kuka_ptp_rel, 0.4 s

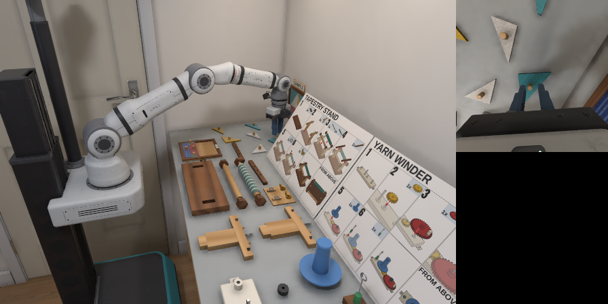R joints -11 61 44 0 75 -103, 779 145 47, -1 0 -100, 91 41 -1, 24. Torso joints 425. Base. Camera 217 -1078 638, 23 86 -46, 96 -27 -1

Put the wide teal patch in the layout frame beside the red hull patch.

PTP_REL {A1 0.56, A2 -0.57, A3 2.63, A4 0.35, A5 -2.35, A6 -0.65}
